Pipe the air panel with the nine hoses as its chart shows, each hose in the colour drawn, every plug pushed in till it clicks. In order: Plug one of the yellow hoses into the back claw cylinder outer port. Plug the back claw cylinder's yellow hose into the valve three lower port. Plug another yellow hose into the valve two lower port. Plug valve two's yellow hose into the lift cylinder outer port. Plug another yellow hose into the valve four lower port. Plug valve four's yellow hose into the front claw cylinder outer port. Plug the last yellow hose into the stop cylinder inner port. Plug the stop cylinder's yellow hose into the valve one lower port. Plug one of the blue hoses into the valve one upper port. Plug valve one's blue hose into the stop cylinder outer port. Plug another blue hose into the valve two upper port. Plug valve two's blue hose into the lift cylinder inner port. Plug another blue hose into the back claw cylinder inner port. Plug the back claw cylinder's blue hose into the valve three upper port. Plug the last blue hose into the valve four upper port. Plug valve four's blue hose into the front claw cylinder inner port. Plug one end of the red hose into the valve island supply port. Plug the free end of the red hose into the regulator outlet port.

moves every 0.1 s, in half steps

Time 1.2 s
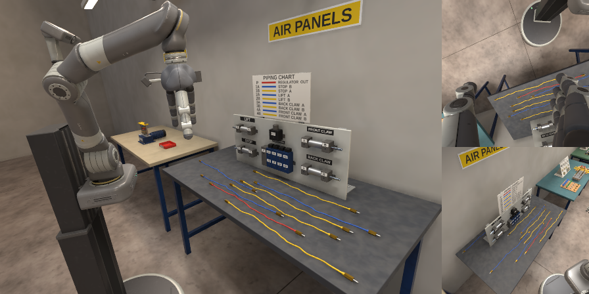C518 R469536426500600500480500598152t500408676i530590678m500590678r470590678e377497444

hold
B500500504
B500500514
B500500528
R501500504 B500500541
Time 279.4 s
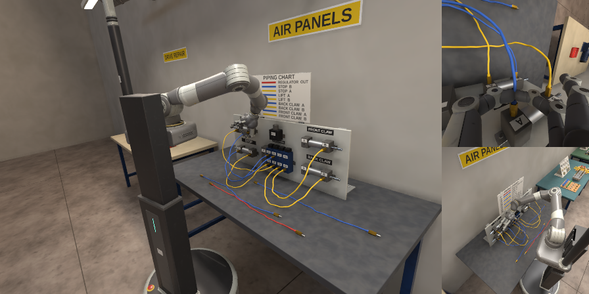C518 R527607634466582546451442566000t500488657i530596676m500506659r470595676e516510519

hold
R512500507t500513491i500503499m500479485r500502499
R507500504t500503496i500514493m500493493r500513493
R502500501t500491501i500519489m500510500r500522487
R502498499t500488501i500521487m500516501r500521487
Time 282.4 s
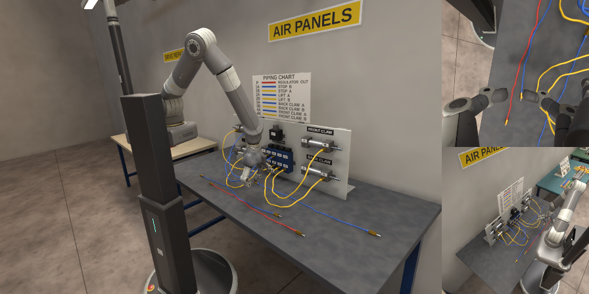C518 R526632502496600507569498572025t500475658i530624657m500523660r470625657e482475500

R521558398490524495500
R517582422493520496500
R513600451493514496500
R507600479495508497500
R503586497
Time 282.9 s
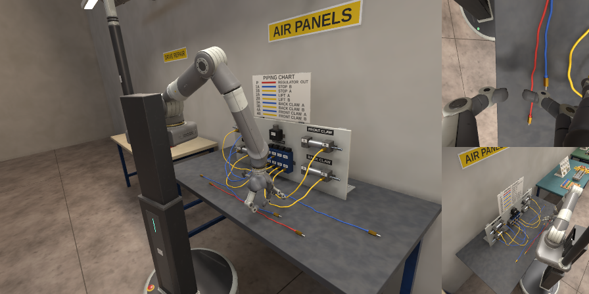C518 R530654483499600501581500559025t500475658i530624657m500523660r470625657e491494492

R501550504
R499516504498498499500
hold
hold
hold
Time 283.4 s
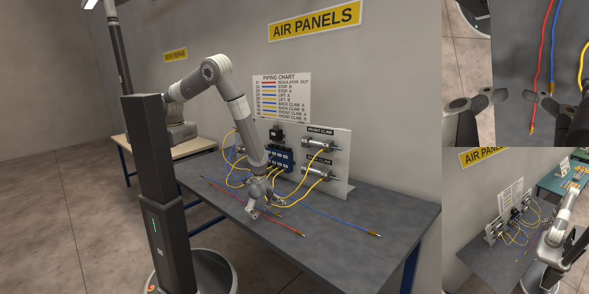C518 R530660483500600500580500560025t500475658i530624657m500523660r470625657e495499492

hold
R517518516
R536532529
R553530539e533534520
R559518545e533528526
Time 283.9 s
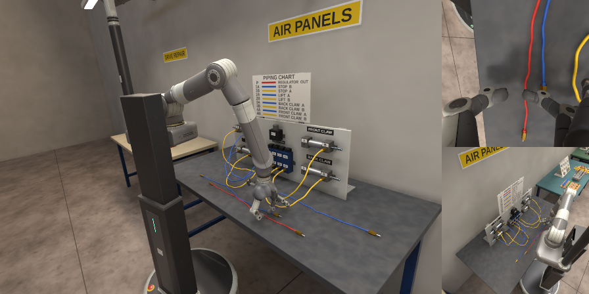C518 R537666489500600500580500560025t500475658i530624657m500523660r470625657e500505495

R554508543e532518530
R546502537e525510528
R539500528
R529500523
R517498514
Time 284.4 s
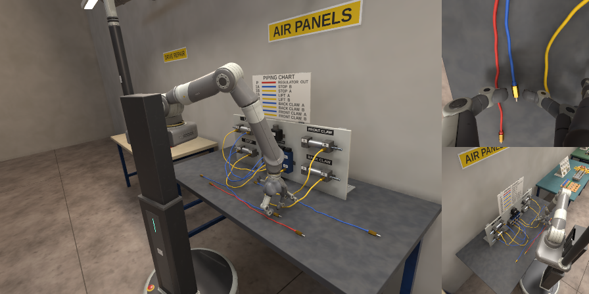C518 R549667498500600500580500560025t500475658i530624657m500523660r470625657e507508502

hold
hold
Ri500501500
hold
R500500500
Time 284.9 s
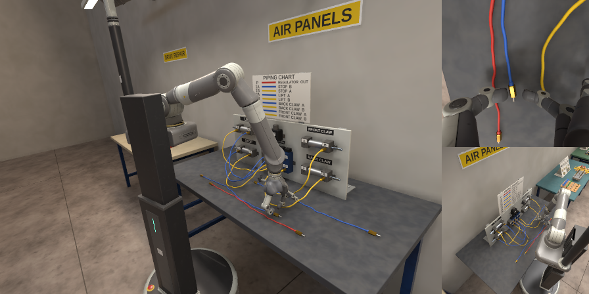C518 R550667499500600500580500560025t500475658i530625656m500523660r470625657e507508503

hold
R494504500500486500500
R487512498500468500500
R487520498500470500500
R494524500
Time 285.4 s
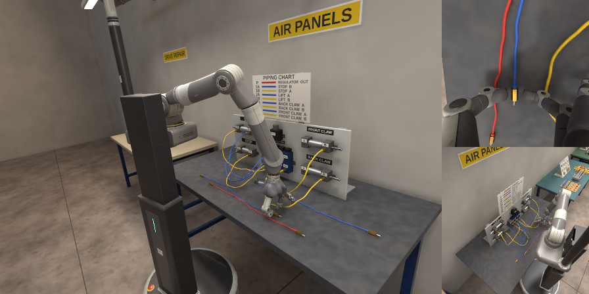C518 R548669498500600500569500572025t500475658i530625657m500523660r470625657e507510501

R501516502
R501506502
hold
hold
hold
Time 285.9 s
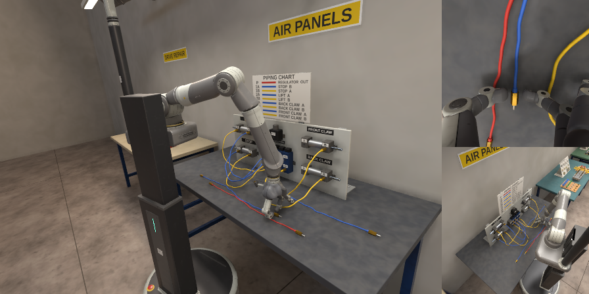C518 R548671498500600500568500573025t500475658i530625657m500523660r470625657e507512501

Rt500502500m500498500
Rt500505500m500495500
Rm500495500
Rt500504500m500495500
R500500500t500503500m500495500
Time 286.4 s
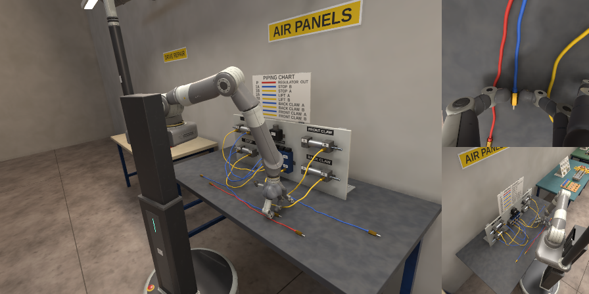C518 R548671498500600500568500573014t500479658i530625657m500517660r470625657e507512501

Rt500503500m500495500
Rt500503500m500495500
Rt500504500m500495500
Rt500504500m500495500
Rt500501499m500498499
Rt500508495i500497502m500486492r500497502
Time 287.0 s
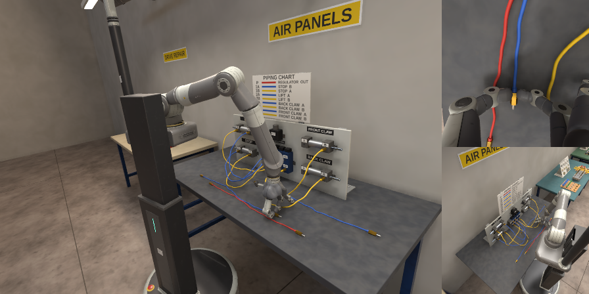C518 R548671498500600500568500573006t500482659i530625657m500512661r470625657e507512501

Rt500515491i500494505m500476484r500494505
Rt500519488i500493506m500471479r500493506
Ri500492506r500492506
Ri500492506r500492506
Rt500519487i500492506m500471479r500492506
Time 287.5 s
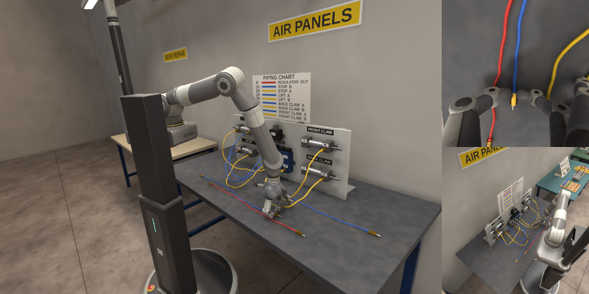C518 R548671498500600500568500573005t500483659i530614665m500511661r470614665e507512501

Ri500492505r500492505
Ri500492505r500492505
R498502499500498500500i500492505r500492505
R498502499i500492505r500492505
hold
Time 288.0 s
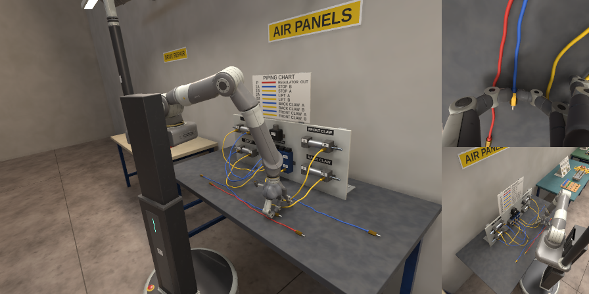C518 R548671498501600501568499573005t500483659i530608669m500511661r470608669e506512500

Ri500492505r500492505
hold
hold
R494494495
R490482495
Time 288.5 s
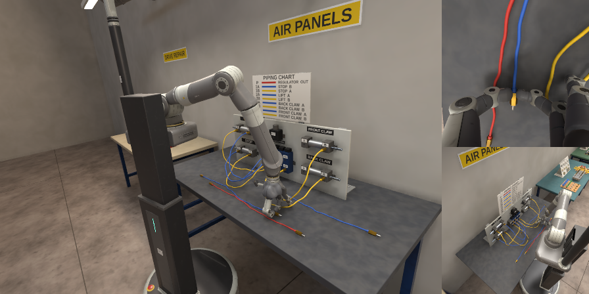C518 R548670498501600501568499573005t500483659i530603673m500511661r470602673e506511499

R482474489
R473474479
R459480468
R447484459
R437486454
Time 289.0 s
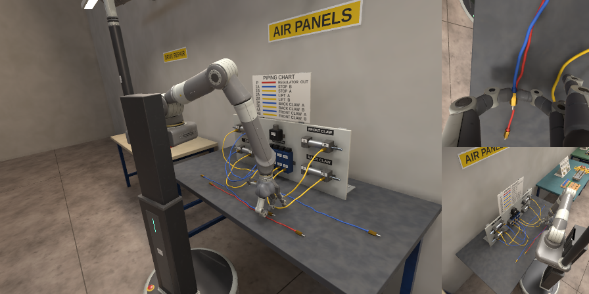C518 R537664490501600500568499574005t500483659i530601674m500511661r470605672e500504496

R432488451
R452492464
R483496486
R500500500
hold
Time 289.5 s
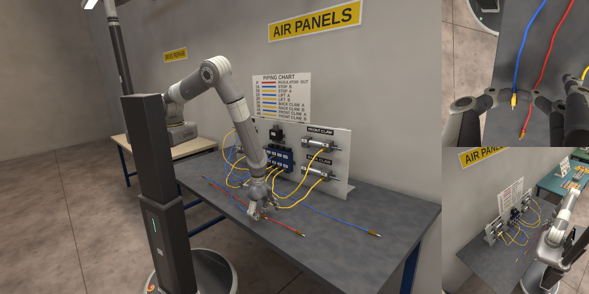C518 R529662484500600500568500574005t500483659i530601674m500511661r470601674e494501491

hold
hold
hold
hold
hold
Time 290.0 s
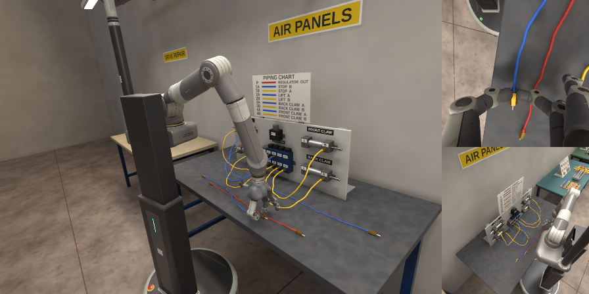C518 R529662484500600500568500574005t500483659i530601674m500511661r470601674e494501491

R500482500
R500462500
R501448502500496500500
R502438508502490499500
R515424523502480499500
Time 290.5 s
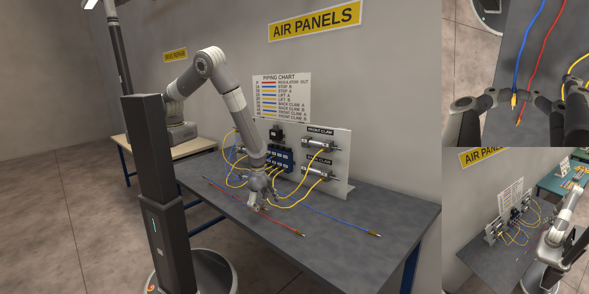C518 R530649485501600501564499577005t500483659i530601674m500511661r470601674e489492492

R526414538502470499500
R537410556501460498500
R546412564501452498500
R554420572501446498500
R563432575501444498500e492476517
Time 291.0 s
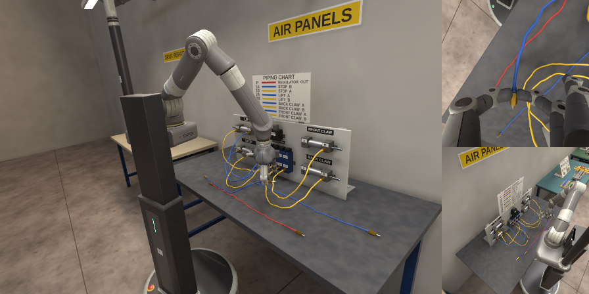C518 R542626502503600502524497597005t500483659i530601674m500511661r470600674e483477499

R573450579501442496500e510496512
R584466580501442496500
R590484580501442496500
R592496582500442494500
R592502580500446494500
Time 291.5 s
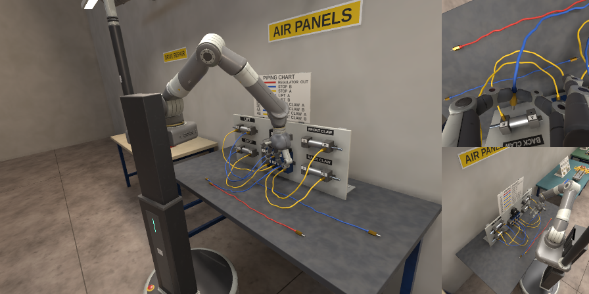C518 R566619524506600505468498595005t500483659i530601674m500511661r470600674e491481503

R591504578498450494500
R588520574498456494500
R583542572500462494500e562572526
R563566553499474496500e554578522
R540582530499486496500
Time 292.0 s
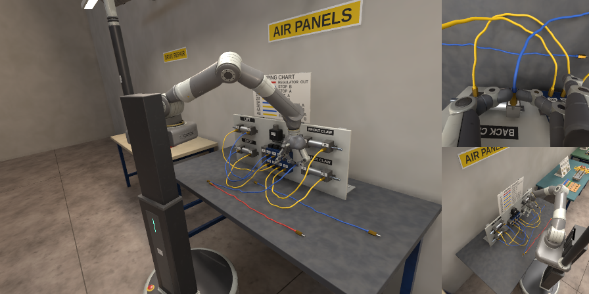C518 R588631542507600506437500578005t500483659i530601674m500511661r470600674e508499511

R521578517
R511566509
R508552506
R505540503
R502520501
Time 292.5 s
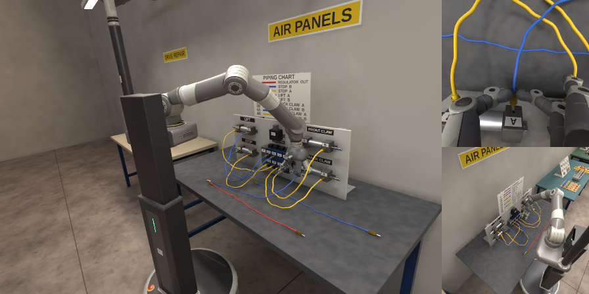C518 R591646545508599506437500577005t500483659i530601674m500511661r470600674e515512514

hold
hold
hold
hold
R502500501
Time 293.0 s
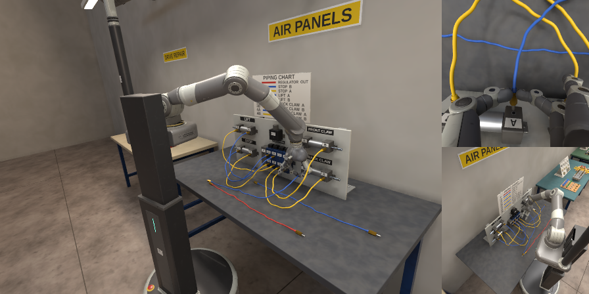C518 R591646544508599506437501577005t500483659i530601674m500511661r470600674e515512514

R504500505
R505500509
R507500508
R508500506
R506500507
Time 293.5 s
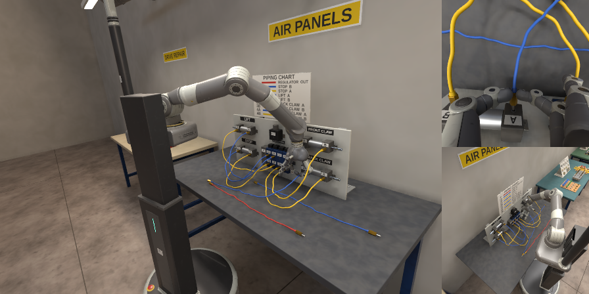C518 R593646546508599506437501577005t500483659i530601674m500511661r470600674e516513516

R506498507
R506496507
R504494505
R506494507
R507492508
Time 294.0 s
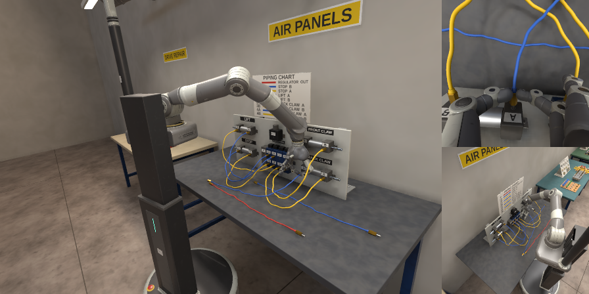C518 R593646547508600506437500578005t500483659i530601674m500511661r470600674e517514517

R509490510
R510492512
R512494513
hold
R509494510
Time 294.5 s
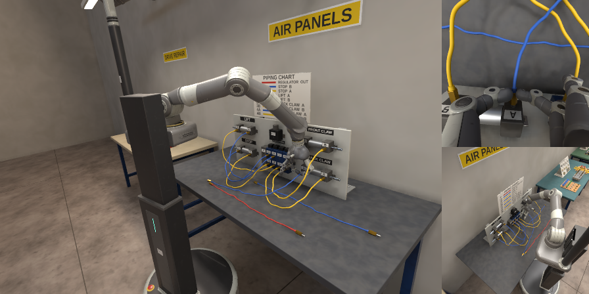C518 R594646548508599506436500577004t500483659i530601674m500511661r470600674e517514517

hold
hold
hold
R506496507t500511494m500482489
R503498503t500501499m500498499
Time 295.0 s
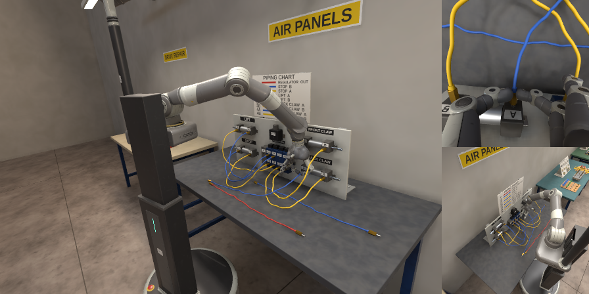C518 R594646548509599507436501577004t500483659i530601674m500511662r470600674e517514517

R501498502t500498500m500501500
R499500498t500497500m500503500
R494506493501504498500t500496500m500504500
R486510487505504494500t500495500i500506497m500507500r500505497
R482510482505502494500i500513491m500506499r500515491
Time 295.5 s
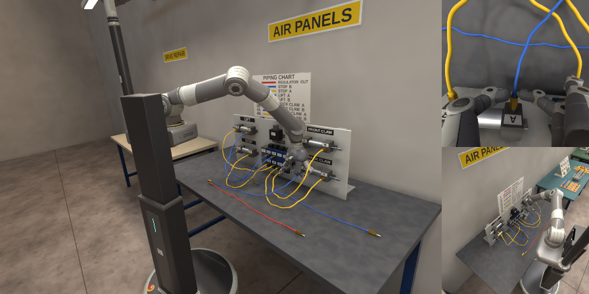C518 R592647546512599508437501578015t500479659i530605672m500517662r470603673e516513515

R485506484505502494500t500500499i500512492m500503498r500515490
R490504493t500502499i500507495m500500499r500512492
Ri500515488r500506495
R498500501502500499500m500499500r500507495
Rt500501500i500509492
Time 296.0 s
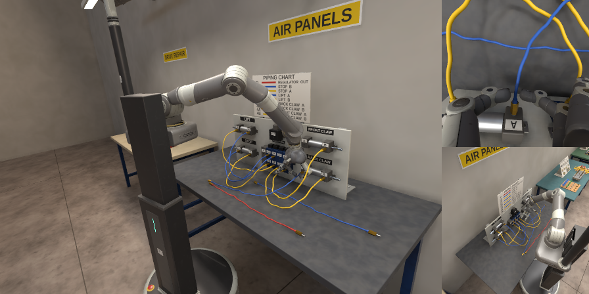C518 R591648544514598511437500578015t500480658i530620661m500518660r470617664e514512511

R500500500i500505496r500505496
R501500502i500505496r500507494
Ri500503497
Ri500504497
hold
R498498501
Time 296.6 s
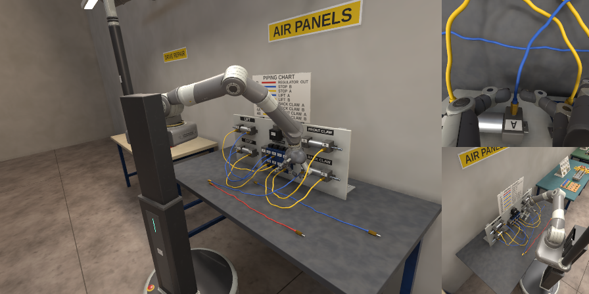C518 R591648544514598511437500578014t500480658i530625657m500518660r470624657e513513511

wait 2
R500500500
hold
Rt500505500m500495500
hold
Rm500495500
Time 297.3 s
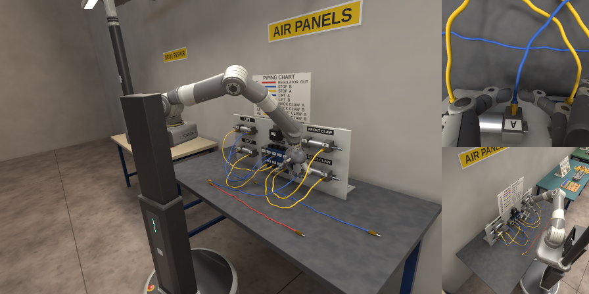C518 R591648544514598511437500578008t500483658i530624658m500515660r470624657e513512511

Rt500504500m500495500
Rt500504500m500495500
Rt500504500m500495500
Rt500505499m500494499
Rt500503498m500494497
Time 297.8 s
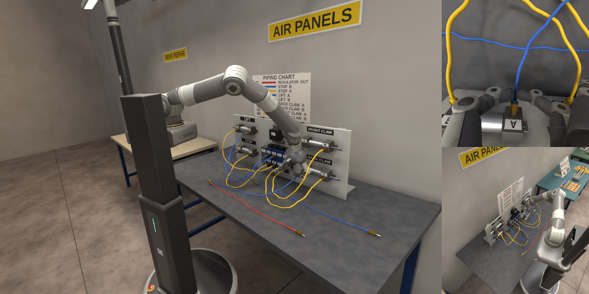C518 R591648544514598511437500578001t500486659i530624658m500511662r470624657e513512511

Rt500510494i500498502m500483490r500497503
Rt500516489i500494505m500474482r500493506
Rt500517488i500490508m500472479r500491508
Rt500517489i500491507m500474481r500492506
R502500501i500492506r500491506
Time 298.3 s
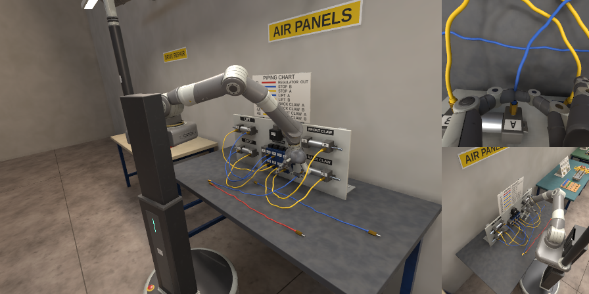C518 R591648545514598511437500578000t500489657i530615665m500507659r470615665e513512511

R507500504i500492505r500494504
R509498508i500492505r500498501
R510496512i500493504
R512494513i500492504
R513494515i500493504
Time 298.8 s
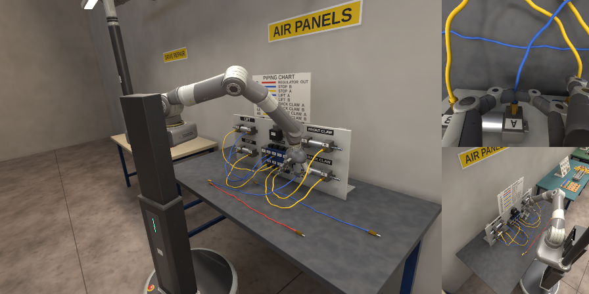C518 R591648545514599511438500578000t500489657i530604672m500507659r470603673e514513512

R515494516i500494503r500505497
R518494518i500494503
R518494520i500496501
R518496520i500497501
R515496515
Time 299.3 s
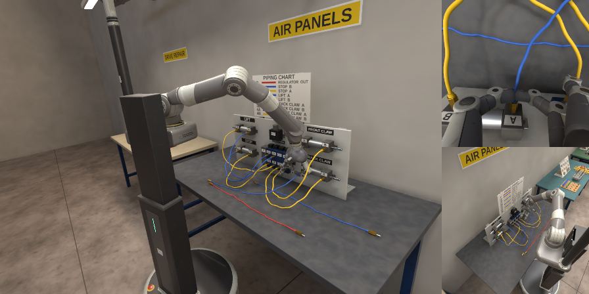C518 R592647546513599511438500578000t500489657i530595676m500507659r470607671e515513513

hold
hold
R515496515
hold
R512496513t500512492i500504498m500480486r500503498
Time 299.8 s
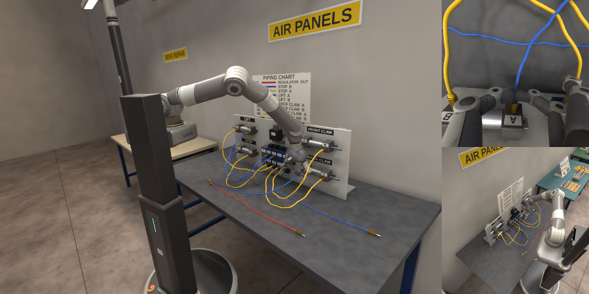C518 R592647546514598511438500578000t500489657i530595676m500507659r470608671e515513513

R509496508t500500497i500515492m500496494r500505496e500500500
R503498503t500489502i500522487m500511500r500513490e498502494
R500498500t500487501i500520487m500516501
R500490500t500487501i500515489m500515501r500511491
R494480495498500501500t500492500i500510492m500508501r500505495
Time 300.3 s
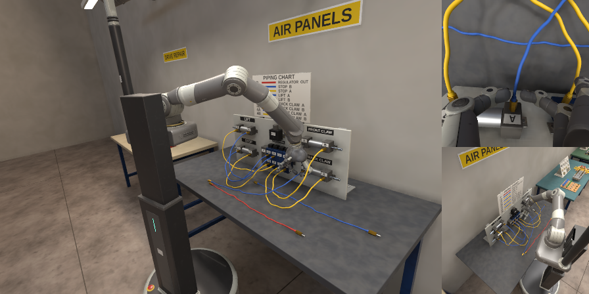C518 R592646547514598511437500578020t500478658i530619662m500521660r470618663e514512512

R491466492498498501500t500497500r500505496
R488460493498494501500m500499500r500507494
R472460498498490501500t500501500
R450466500498484501500
R428474502496476499500
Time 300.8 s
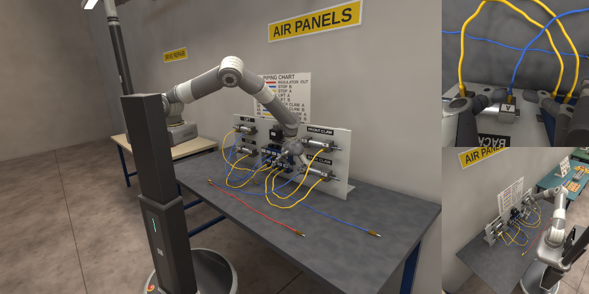C518 R586636545513599510431502573025t500475658i530624657m500523660r470623658e509502509

R409484503494470500500
R398492507494466502500r500501499e468450491
R394496508494462502500e469454492
R393498504492462502500e468454499
R390498503494466502500
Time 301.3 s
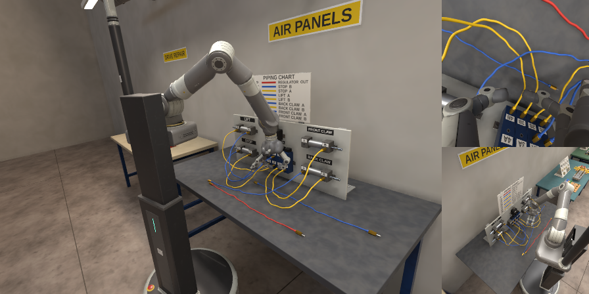C518 R558634547511599507411506546024t500475658i530625657m500523660r470623658e500487508

R397498503496472501500r500502498
R409500501497478503500
R440500501499488502500
R477500500
hold
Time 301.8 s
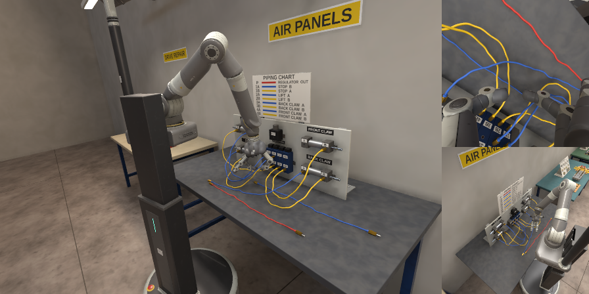C518 R538633547510599507405507530024t500475658i530625657m500523660r470623659e495478512

hold
hold
hold
R500500500 B494500500
B480500500
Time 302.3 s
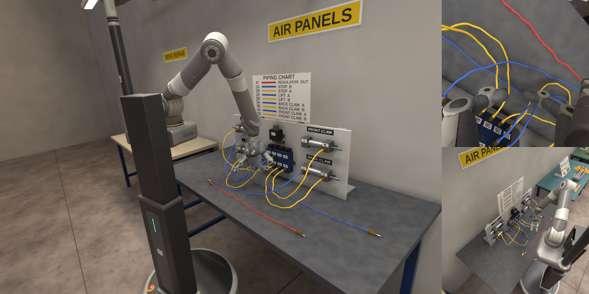C518 R538634547509599507405507530024t500475658i530625657m500523660r470623659e495478511

B465500500
R494498493500500500500 B457500500
B458500500
B467500500
B483500500
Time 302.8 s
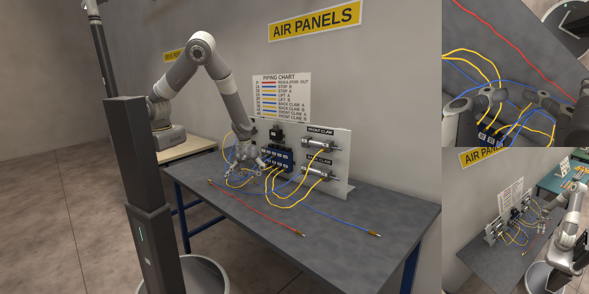C518 R524634530509599507405506530024t500475658i530625657m500523660r470623659e482478495

R503500503
hold
hold
hold
hold
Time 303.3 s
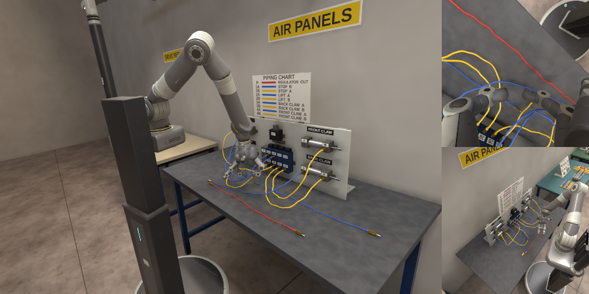C518 R524634530509599507405506530024t500475658i530625657m500523660r470623659e481478495

hold
R476498532498492501500
R449496563498484501500
R434496582496476501500e515474575
R428496588494468502500e516478579
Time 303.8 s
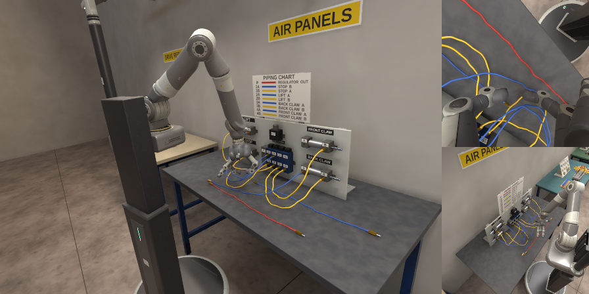C518 R515633542508600506402506519024t500475658i530625657m500523660r470623659e483474505

R426498588494464502500e516484577
R428498588496460501500e516492570
R426498590496458501500e517498566
R426498590495456504500e516502568
R426498590495456504500e515506573
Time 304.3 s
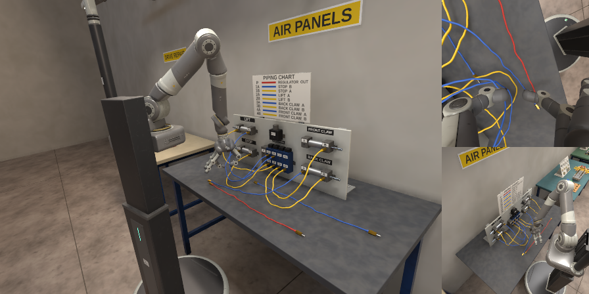C518 R494632566505600503402505480024t500475658i530625657m500523660r470623659e488472526

R426498590495456504500e512506578
R426498588497458503500e509508581
R428500590497460503500e507512583
R429508587497462503500e512524584
R432522582499468504500
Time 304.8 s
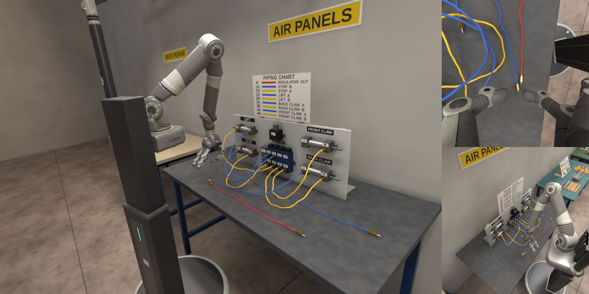C518 R474633591502600500418502443024t500475658i530625657m500523660r470623659e491476549

R449554563499476502500
R467582539499484502500
R487588518501492502500e542594544
R497574505
R499542498
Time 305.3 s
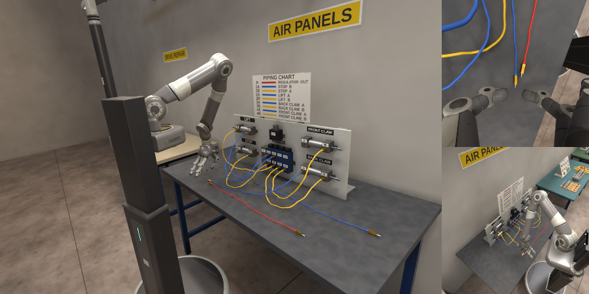C518 R466652601499600499427499432024t500475658i530625657m500523660r470623659e500497566

hold
hold
hold
R502500499
hold
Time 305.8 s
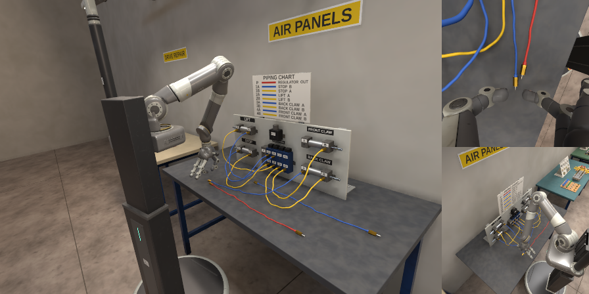C518 R466654601500600500426500432024t500475658i530625657m500523660r470623659e501499566

hold
hold
R491530505500496500500
R484560511500492500500
R485564513
R492554507e514562513
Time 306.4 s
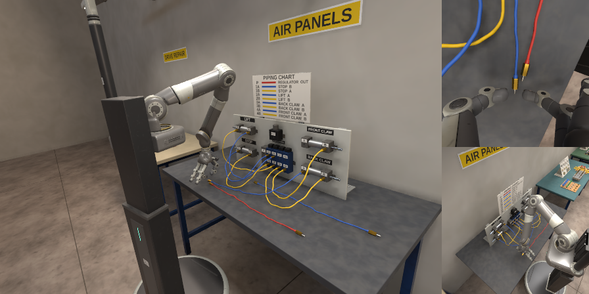C518 R464664603500600500429499430024t500475658i530625657m500523660r470623659e503510571

R496542501502498499500
R501532502
R509518508
R515506516
R523500522
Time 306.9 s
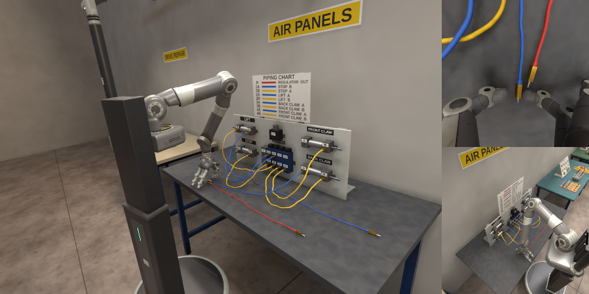C518 R465671605500600500429500429024t500475658i530625657m500523660r470623659e504517573

R527498528500502500500
R527498528500512500500
R524500524500520500500
R517500516500514500500
R514498511e503502495
